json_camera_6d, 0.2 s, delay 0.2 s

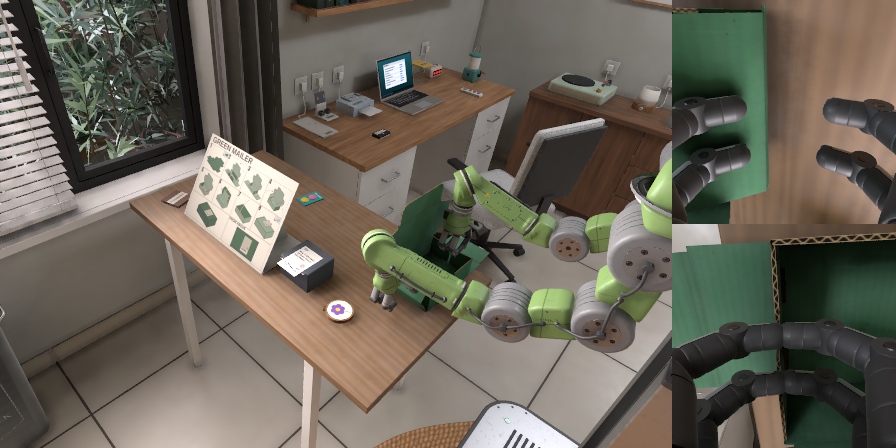R 368 86 1412, -3 82 58, -71 39 -59, 0, tips 19 -5 128, 18 5 128, -18 5 129, -18 -5 129. L 169 190 1240, 27 52 81, -65 72 -25, 46, tips 18 31 131, 18 -31 131, -18 -31 131, -18 31 131. Base. Camera 953, 7 -80 -60
{"right": {"position": [0.368, 0.086, 1.412], "rotation": [0.702, 0.429, -0.569, -0.712, 0.386, -0.587], "gripper": 0.000, "thumb": [0.019, -0.005, 0.128], "index": [0.018, 0.005, 0.128], "middle": [-0.018, 0.005, 0.129], "ring": [-0.018, -0.005, 0.129]}, "left": {"position": [0.169, 0.190, 1.240], "rotation": [0.714, 0.456, -0.531, -0.646, 0.722, -0.249], "gripper": 0.046, "thumb": [0.018, 0.031, 0.131], "index": [0.018, -0.031, 0.131], "middle": [-0.018, -0.031, 0.131], "ring": [-0.018, 0.031, 0.131]}, "base": [0.000, 0.000, 0.000]}

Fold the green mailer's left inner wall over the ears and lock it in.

{"right": {"position": [0.369, 0.095, 1.418], "rotation": [0.702, 0.427, -0.569, -0.711, 0.387, -0.587], "gripper": 0.000, "thumb": [0.019, 0.009, 0.119], "index": [0.018, -0.019, 0.111], "middle": [-0.018, -0.019, 0.111], "ring": [-0.018, 0.019, 0.111]}, "left": {"position": [0.215, 0.169, 1.284], "rotation": [0.718, 0.455, -0.526, -0.638, 0.732, -0.238], "gripper": 0.046, "thumb": [0.018, 0.031, 0.131], "index": [0.018, -0.031, 0.131], "middle": [-0.018, -0.030, 0.131], "ring": [-0.018, 0.031, 0.131]}, "base": [0.000, 0.000, 0.000]}
